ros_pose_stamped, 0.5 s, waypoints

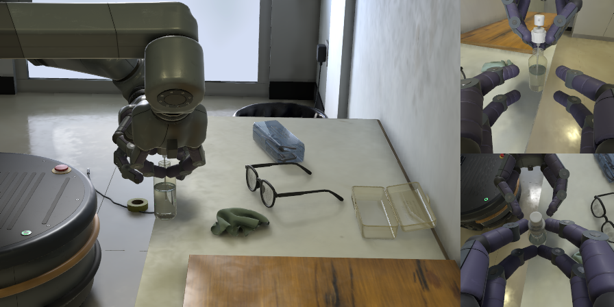R 500 -401 113, -12 67 -73, 98 17 -1, 19, tips 22 -19 176, 22 19 176, -22 8 172, -22 -7 172. L 481 -322 71, 24 -92 -29, -97 -25 1, 54, tips 22 36 176, 22 -37 176, -22 -37 176, -22 37 176. Camera 618 -1554 585, -1 93 -37, 100 2 1
right_pose: {position: {x: 0.5002, y: -0.4011, z: 0.1130}, orientation: {x: -0.599, y: -0.712, z: -0.234, w: 0.283}}
right_gripper: {position: 0.0188}
right_thumb: {thumb_x: 0.0221, thumb_y: -0.0192, thumb_z: 0.1756}
right_index: {index_x: 0.0221, index_y: 0.0188, index_z: 0.1755}
right_middle: {middle_x: -0.0221, middle_y: 0.0077, middle_z: 0.1717}
right_ring: {ring_x: -0.0221, ring_y: -0.0074, ring_z: 0.1719}
left_pose: {position: {x: 0.4812, y: -0.3221, z: 0.0707}, orientation: {x: 0.638, y: -0.490, z: 0.469, w: 0.364}}
left_gripper: {position: 0.0538}
left_thumb: {thumb_x: 0.0221, thumb_y: 0.0364, thumb_z: 0.1762}
left_index: {index_x: 0.0221, index_y: -0.0366, index_z: 0.1757}
left_middle: {middle_x: -0.0221, middle_y: -0.0368, middle_z: 0.1756}
left_ring: {ring_x: -0.0221, ring_y: 0.0371, ring_z: 0.1758}

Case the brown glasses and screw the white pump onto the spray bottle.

right_pose: {position: {x: 0.5001, y: -0.4023, z: 0.1056}, orientation: {x: -0.600, y: -0.712, z: -0.233, w: 0.282}}
right_gripper: {position: 0.0045}
right_thumb: {thumb_x: 0.0221, thumb_y: -0.0068, thumb_z: 0.1708}
right_index: {index_x: 0.0221, index_y: 0.0009, index_z: 0.1686}
right_middle: {middle_x: -0.0221, middle_y: 0.0016, middle_z: 0.1690}
right_ring: {ring_x: -0.0221, ring_y: -0.0011, ring_z: 0.1693}
left_pose: {position: {x: 0.4810, y: -0.3220, z: 0.0711}, orientation: {x: 0.638, y: -0.490, z: 0.469, w: 0.365}}
left_gripper: {position: 0.0543}
left_thumb: {thumb_x: 0.0221, thumb_y: 0.0365, thumb_z: 0.1762}
left_index: {index_x: 0.0221, index_y: -0.0370, index_z: 0.1758}
left_middle: {middle_x: -0.0221, middle_y: -0.0369, middle_z: 0.1755}
left_ring: {ring_x: -0.0221, ring_y: 0.0370, ring_z: 0.1759}
